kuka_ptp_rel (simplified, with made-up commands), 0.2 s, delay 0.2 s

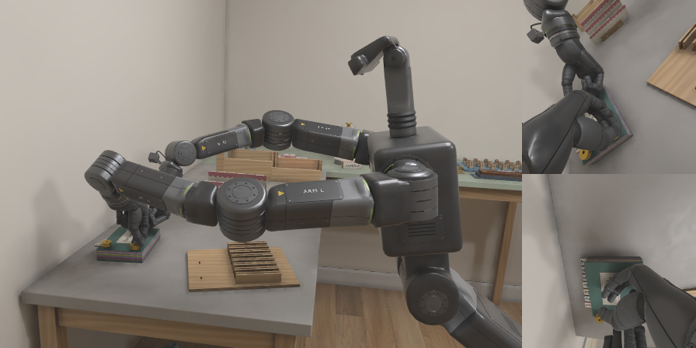R joints 110 4 -113 51 -58 46 -18, 719 74 67, 54 78 -32, -18 -26 -95, 14, tips 15 33 124, 23 61 125, 7 62 126, -10 40 66, -21 39 60. L joints 93 18 -59 35 98 -88 -73, 666 152 47, 1 -1 -100, -3 100 -1, 0, tips 28 -45 121, 23 -59 124, 5 -59 125, -10 -43 56, -22 -42 51. Torso joints 166. Base. Camera 213 1142 477, 15 -96 -23, -99 -17 4

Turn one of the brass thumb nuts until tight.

R: PTP_REL {A1 0.03, A2 0.03, A3 -0.01, A4 0.07, A5 -0.01, A6 -0.02, A7 0.03}
R: GRIP(20.3)
R: SET_middle({middle_x -0.3, middle_y -0.8, middle_z -1.2})
L: PTP_REL {A1 -0.02, A2 -0.01, A3 0.17, A4 0.21, A5 0.15, A6 -0.12, A7 0.16}
L: SET_little({little_x -0.2, little_y -0.9, little_z -0.9})
